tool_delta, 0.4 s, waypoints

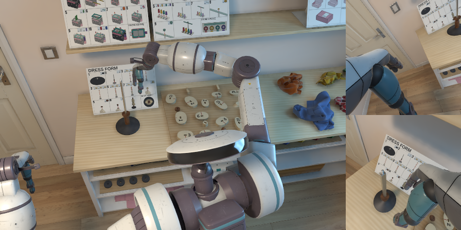R -180 1027 1174, -13 94 -32, -37 26 89, 50, tips 21 11 153, 22 108 155, 9 55 93. L -581 1045 633, 0 100 1, 38 0 -93, 119, tips 22 14 152, 30 -130 154, 6 -130 154. Base. Camera 2150, 1 73 68, 100 -1 0

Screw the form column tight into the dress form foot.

R472524604468534521491t500505500i500493500m500500500 L500500500500500500500 B500500500
